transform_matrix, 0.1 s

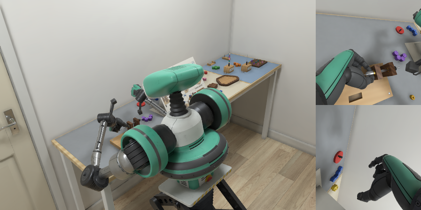R 668 -298 956, 32 -88 -34, 94 34 0, 54, tips 15 0 124, 15 94 125, 6 44 74, -10 40 66, -21 39 60. L 536 -51 880, -26 -73 -63, -93 1 37, 3, tips 15 -34 124, 16 -59 125, 7 -45 63, -10 -43 56, -22 -42 51. Base. Camera -600 697 1773, 65 -57 -50, -69 -72 -6
right matrix: -0.112 0.941 0.318 0.668 0.324 0.337 -0.884 -0.298 -0.939 0.004 -0.343 0.956; gripper: 0.054; thumb: 0.015 0.000 0.124; index: 0.015 0.094 0.125; middle: 0.006 0.044 0.074; ring: -0.010 0.040 0.066; little: -0.021 0.039 0.060
left matrix: 0.264 -0.929 -0.259 0.536 -0.684 0.009 -0.729 -0.051 0.680 0.370 -0.634 0.880; gripper: 0.003; thumb: 0.015 -0.034 0.124; index: 0.016 -0.059 0.125; middle: 0.007 -0.045 0.063; ring: -0.010 -0.043 0.056; little: -0.022 -0.042 0.051
base: 0.000 0.000 0.000

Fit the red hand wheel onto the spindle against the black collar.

right matrix: -0.131 0.956 0.264 0.700 0.477 0.294 -0.828 -0.301 -0.869 0.017 -0.494 0.931; middle: 0.006 0.043 0.074
left matrix: 0.264 -0.929 -0.260 0.536 -0.684 0.010 -0.730 -0.051 0.680 0.370 -0.633 0.880; gripper: 0.000; thumb: 0.017 -0.049 0.119; index: 0.019 -0.044 0.120; ring: -0.010 -0.042 0.056
